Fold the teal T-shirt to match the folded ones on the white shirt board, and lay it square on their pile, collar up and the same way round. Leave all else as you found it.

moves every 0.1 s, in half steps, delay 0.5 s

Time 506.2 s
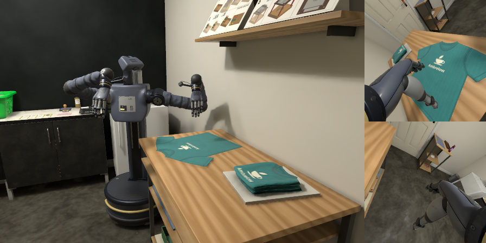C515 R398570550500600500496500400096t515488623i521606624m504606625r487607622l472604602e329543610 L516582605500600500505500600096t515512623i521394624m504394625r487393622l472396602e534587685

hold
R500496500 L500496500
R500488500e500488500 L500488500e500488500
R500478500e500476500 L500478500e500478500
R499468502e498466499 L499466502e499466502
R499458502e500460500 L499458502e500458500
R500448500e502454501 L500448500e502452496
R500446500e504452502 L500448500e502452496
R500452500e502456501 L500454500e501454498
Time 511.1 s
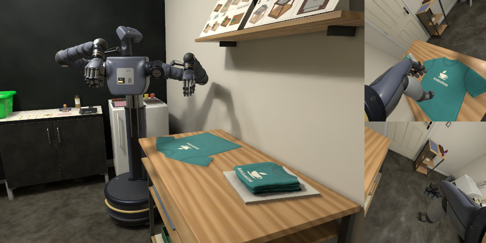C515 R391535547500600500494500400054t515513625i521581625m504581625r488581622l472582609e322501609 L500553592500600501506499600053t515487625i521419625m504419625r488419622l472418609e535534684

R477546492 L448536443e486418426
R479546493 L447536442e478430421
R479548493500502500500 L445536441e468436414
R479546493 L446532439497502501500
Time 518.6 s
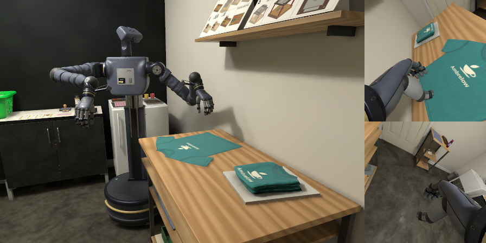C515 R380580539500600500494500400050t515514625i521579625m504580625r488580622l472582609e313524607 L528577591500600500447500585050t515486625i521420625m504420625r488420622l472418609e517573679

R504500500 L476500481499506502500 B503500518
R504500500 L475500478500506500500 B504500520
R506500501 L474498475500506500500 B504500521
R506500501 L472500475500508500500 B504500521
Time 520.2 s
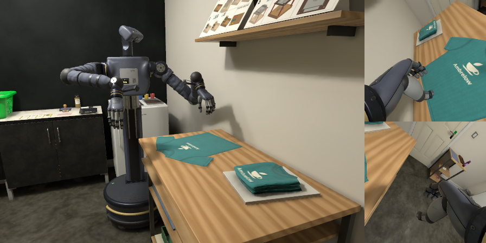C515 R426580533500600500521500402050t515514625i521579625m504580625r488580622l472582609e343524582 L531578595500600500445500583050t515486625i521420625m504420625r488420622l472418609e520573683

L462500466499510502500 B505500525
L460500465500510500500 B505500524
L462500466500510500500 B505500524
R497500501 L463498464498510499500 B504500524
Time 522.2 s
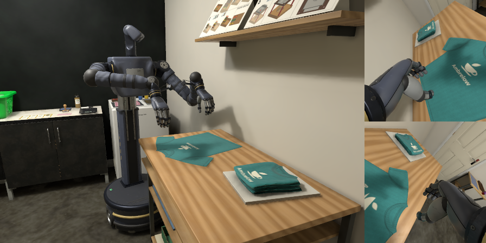C515 R475580540500600500550500413050t515514625i521579625m504580625r488580622l472582609e383524561 L530578593500600501446499584050t515486625i521420625m504420625r488420622l472418609e517574680

R495500496 L488500488500504500500 B501500506
R494500498 L489498491 B501500504
R492500499 L491500492499502502500 B501500503
R493500497500502500500 L492500492500502500500
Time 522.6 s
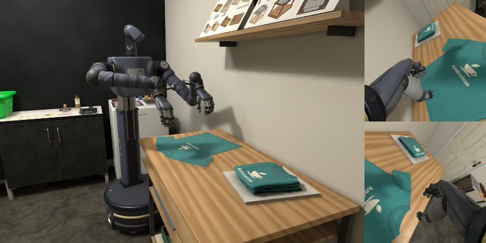C515 R479580541500600500551500414050t515514625i521579625m504580625r488580622l472582609e385524560 L529577592500600500446500584050t515486625i521420625m504420625r488420622l472418609e516574679

R493500497 L494500493500502500500
R493500497 L496498494
hold
hold
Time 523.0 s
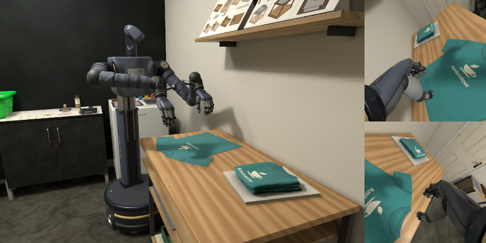C515 R480580541500600500552500415050t515514625i521579625m504580625r488580622l472582609e386524559 L528577591500600500447500585050t515486625i521420625m504420625r488420622l472418609e516574678

R500500500 L498500499
hold
hold
L501500503
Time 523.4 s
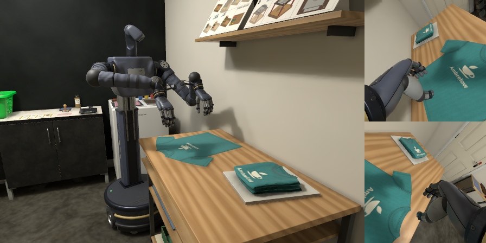C515 R479580540500600500551500414050t515514625i521579625m504580625r488580622l472582609e385524558 L527577590500600500448500585050t515486625i521420625m504420625r488420622l472418609e516574677

hold
L500500500
R505506498 L510502498
R509512495 L523506497
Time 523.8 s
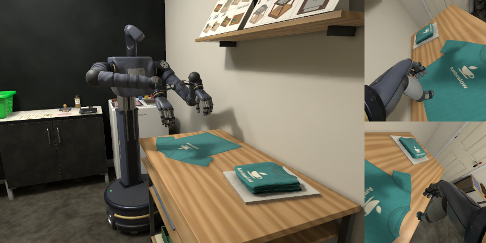C515 R479580540500600500552500414050t515514625i521579625m504580625r488580622l472582609e385524558 L527577589500600500448500585050t515486625i521420625m504420625r488420622l472418609e516574677

R511518494 L537512496
R514520493 L544516495
R517524492 L546518494
R518526493498500499500 L548520495498500499500
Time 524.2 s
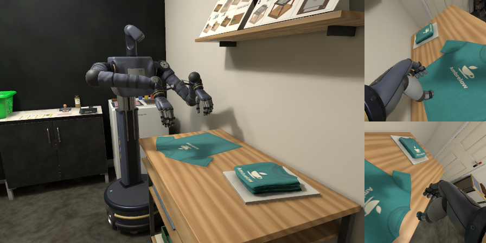C515 R479581540500600500551500414050t515514625i521579625m504580625r488580622l472582609e385524559 L528578589500600500448500585050t515486625i521420625m504420625r488420622l472418609e516574677

R517530492 L550526495
R518532493 L552530496
R517534492 L553534494
R517536492498498499500 L551536494
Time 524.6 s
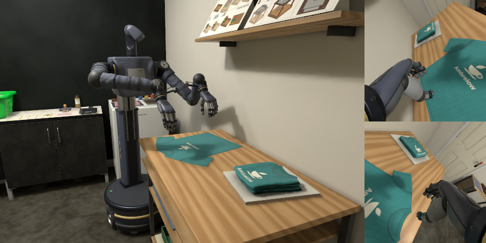C515 R482585539500600500552500414050t515514625i521579625m504580625r488580622l472582609e388527560 L536581588500600500448500585050t515486625i521420625m504420625r488420622l472418609e517573678

R513538490 L549538493
R512538492 L547540492499500497500
R509540495 L544542493
R506538496498500499500 L542544494498500499500
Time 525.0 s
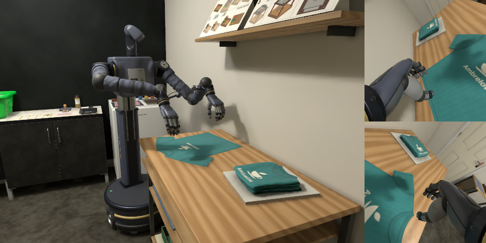C515 R486592537500600500552500414050t515514625i521579625m504580625r488580622l472582609e393530561 L547587587500600500448500585050t515486625i521420625m504420625r488420622l472418609e519572679

R505538498 L537544494
R504538495 L535542495
R503536497 L530542496
R503536499 L526544496
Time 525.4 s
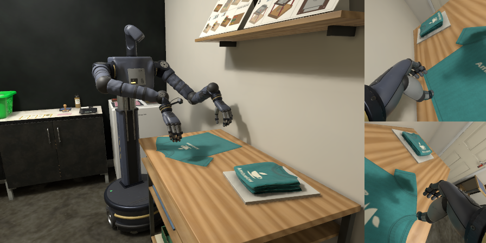C515 R489600535500600499552499415050t515514625i521579625m504580625r488580622l472582609e396534563 L558596586500600500448501585050t515486625i521420625m504420625r488420622l472418609e519571678

R503532499 L521544496
R501530498 L519542497
R501526498 L515538496
R500522500 L512532497
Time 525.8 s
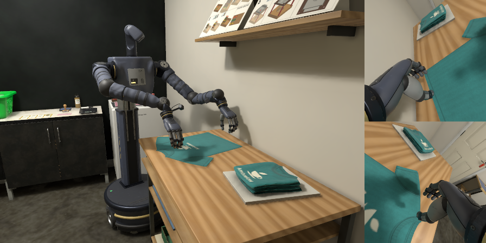C515 R490609534501600499552498415050t515514625i521579625m504580625r488580622l472582609e399539565 L566606584500600499448501585050t515486625i521420625m504420625r488420622l472418609e519571676

R500514500 L507518499
L502506501
hold
hold
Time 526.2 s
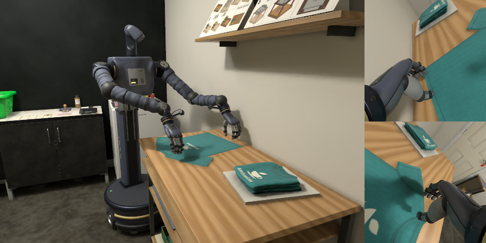C515 R490616534501600499552498415050t515514625i521579625m504580625r488580622l472582609e400542567 L570615583500600499448501585050t515486625i521420625m504420625r488420622l472418609e518570674

R500504500 L500506500
R500510500 L500512500
R499514502 L500514500
R500514500 L500512500498500499500
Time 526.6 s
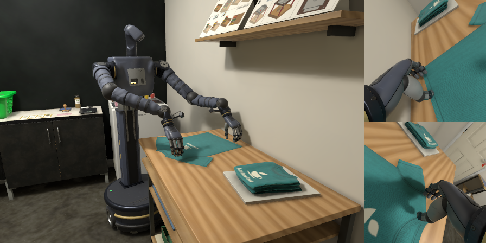C515 R490617534501600499552498415050t515514625i521579625m504580625r488580622l472582609e401543568 L571617583500600499448501585050t515486625i521420625m504420625r488420622l472418609e517570673

R500514500 L500512500
R499512502 L500512500
R499508502
hold
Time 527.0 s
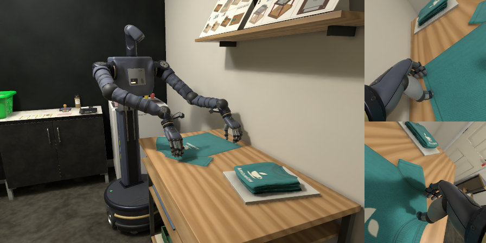C515 R490619534501600498552498415050t515514625i521579625m504580625r488580622l472582609e401544568 L571619583501600499448501585050t515486625i521420625m504420625r488420622l472418609e517571673

hold
hold
R500502500 L500504500
R500506500 L500508500
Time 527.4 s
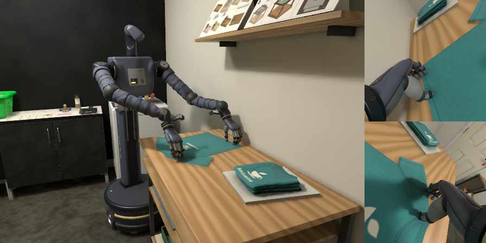C515 R490621534501600498552498415050t515514625i521579625m504580625r488580622l472582609e402545569 L571621583501600498448502585050t515486625i521420625m504420625r488420622l472418609e516571673

hold
hold
Rt500505500i500495500m500495500r500495500l500496500 Lt500495500i500505500m500505500r500505500l500504500
hold
Ri500495500m500495500r500495500l500496500 Li500505500m500505500r500505500l500504500
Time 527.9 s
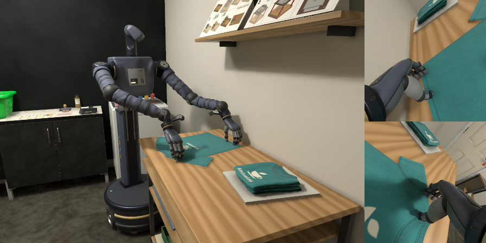C515 R490622534501600498552498415050t515514624i521579625m504580625r488580622l472582609e402546569 L571622583501600498448502585050t515486625i521421625m504420625r488420622l472418609e516571672

Rt500505500i500495500m500495500r500495500l500496500 Lt500495500i500505500m500505500r500505500l500504500
Ri500495500m500495500r500495500l500496500 Li500505500m500505500r500505500l500504500
Rt500505500i500495500m500495500r500495500l500496500 Lt500495500i500505500m500505500r500505500l500504500
Rt500505500i500495500m500495500r500495500l500496500 Lt500495500i500505500m500505500r500505500l500504500
Rt500506500i500495500m500495500r500495500l500495500 Lt500495500i500505500m500505500r500505500l500505500
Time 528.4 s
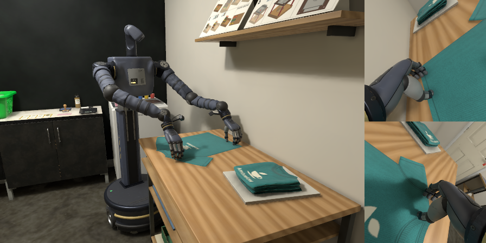C515 R490622534501600499552498415044t515517625i521575625m504575625r488576622l472578609e402546569 L571622583501600498448502585044t515483625i521425625m504425625r488424622l472422609e516571672

Rt500506500i500495500m500495500r500495500l500495500 Lt500494500i500505500m500505500r500505500l500505500
Rt500506500i500495500m500495500r500495500l501495500 Lt500494500i500505500m500505500r500505500l501505500
Rt501507500i500495500m500495500r500495500l501494500 Lt500494500i500505500m500505500r500505500l501506500
Rt501507500i500494500m500495500r500495500l500494500 Lt500493500i500505500m500505500r500505500l500506500
